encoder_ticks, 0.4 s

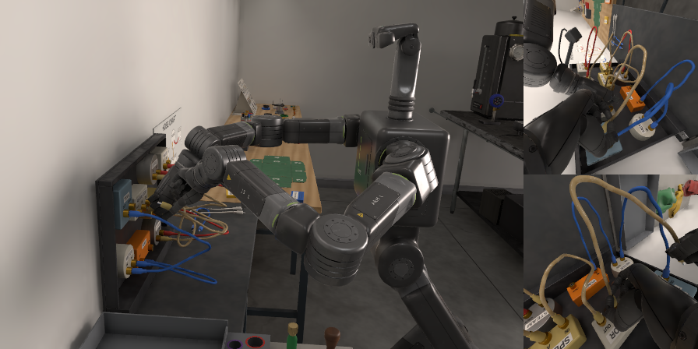R joints 88 -2 -85 62 61 -68 -48, 612 77 1043, 67 -39 -63, -1 85 -53, 0, tips 19 37 106, 19 55 108, 6 45 63, -10 43 55, -22 42 51. L joints 67 56 -55 107 77 -54 -57, 548 204 1095, 71 8 -70, -6 100 5, 0, tips 18 -37 106, 19 -56 108, 6 -45 63, -10 -43 56, -22 -42 51. Torso joints 347. Base. Camera 310 1227 1513, 3 -96 -29, -100 -4 4
3052,2029,1075,2750,2745,1277,1507,0,19,37,106,19,55,108,6,45,63,-10,43,55,-22,42,51,2808,2682,1420,3267,2923,1434,1398,0,18,-37,106,19,-56,108,6,-45,63,-10,-43,56,-22,-42,51,347,0,0,2048

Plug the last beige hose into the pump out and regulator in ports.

3052,2029,1077,2729,2742,1289,1486,0,21,58,92,23,35,93,6,45,63,-10,43,55,-22,42,51,2809,2680,1419,3265,2923,1434,1397,0,19,-44,102,20,-49,104,6,-44,63,-10,-44,56,-21,-42,51,347,0,0,2048
